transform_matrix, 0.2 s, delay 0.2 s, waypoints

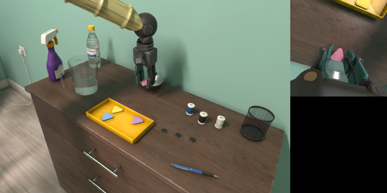R 971 -409 81, 8 -1 -100, -3 100 -2, 42. Camera 351 -827 520, 68 46 -57, 59 -81 5
matrix: -0.996 -0.032 0.081 0.971 -0.033 0.999 -0.013 -0.409 -0.081 -0.015 -0.997 0.081; gripper: 0.042

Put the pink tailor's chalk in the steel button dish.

matrix: -0.997 -0.039 0.074 1.047 -0.040 0.999 -0.013 -0.381 -0.073 -0.016 -0.997 0.077; gripper: 0.038
